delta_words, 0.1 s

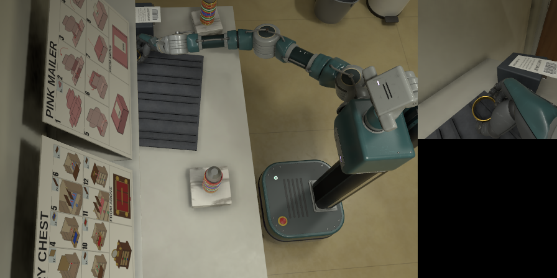R -182 1490 936, -61 73 -31, -45 0 90, 36, tips 15 11 125, 15 81 126, 6 43 69, -10 40 61, -21 39 55. Base. Camera 1514, 7 93 37, 100 -8 0

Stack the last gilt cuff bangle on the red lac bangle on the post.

R up 1 close 15t500506500i500494500m500500498r500501498l500501498 B500500500
